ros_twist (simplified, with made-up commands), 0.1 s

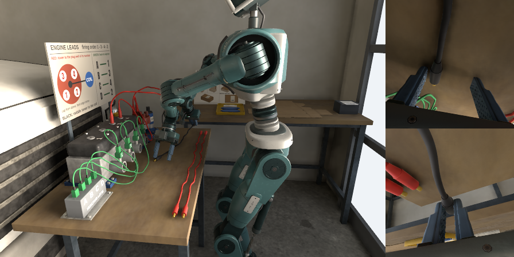R 318 -434 55, -14 -63 -76, 98 -21 0, 14. L 417 -17 17, 16 50 -85, -95 31 0, 65. Base. Camera 117 1041 512, 13 -94 -31, -99 -13 -2

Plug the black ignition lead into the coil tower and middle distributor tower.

right_twist: {linear: {x: 0.000, y: 0.000, z: 0.000}, angular: {x: 0.00, y: 0.00, z: 0.00}}
right_gripper: {position: 0.000}
left_twist: {linear: {x: -0.002, y: 0.000, z: -0.003}, angular: {x: 0.00, y: 0.00, z: 0.00}}
left_gripper: {position: 0.025}
cmd_vel: {linear: {x: 0.000, y: 0.000}, angular: {z: 0.00}}
